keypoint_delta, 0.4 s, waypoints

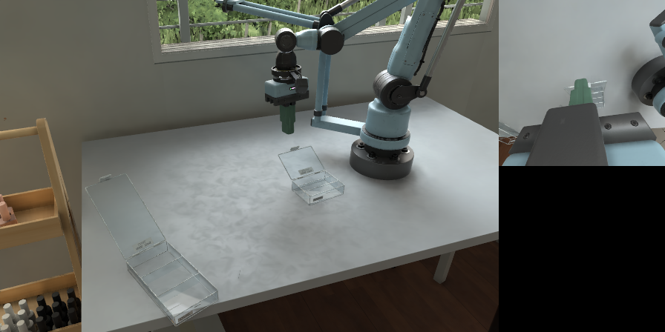R 95 459 972, 6 100 -6, 88 -3 48, 0. Camera 575, 0 51 86, 100 0 0

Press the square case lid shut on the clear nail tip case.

R502512502498500500498501500
